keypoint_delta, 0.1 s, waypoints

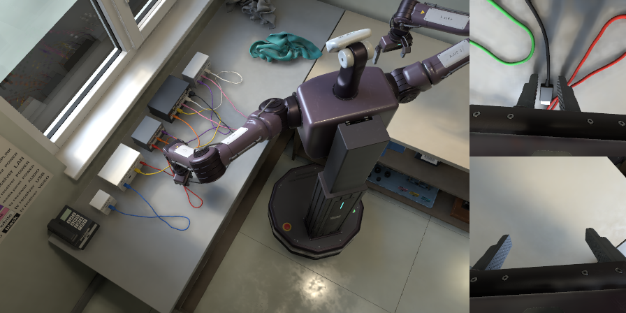R 533 1328 1055, 0 100 0, -98 0 -22, 110. L -332 1546 622, 0 100 0, -31 0 -95, 28. Base. Camera 1561, -8 90 42, 100 8 0

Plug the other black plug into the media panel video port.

R500500501 L488502504499500500499500500
